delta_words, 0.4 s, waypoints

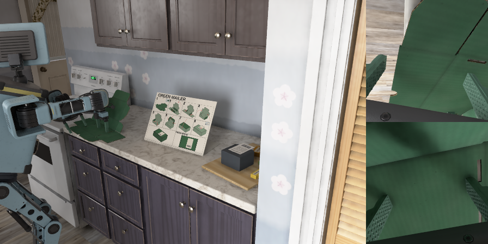R -555 750 1961, 0 100 0, 67 0 -74, 99. L -724 746 1973, 40 91 -15, 68 -18 71, 104. Base. Camera 765, -1 35 94, 100 3 0

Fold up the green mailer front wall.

R right 1 down 17 tipnear 1 tipright 1 open 1 L right 13 down 7 away 13 tipright 1 B500500500
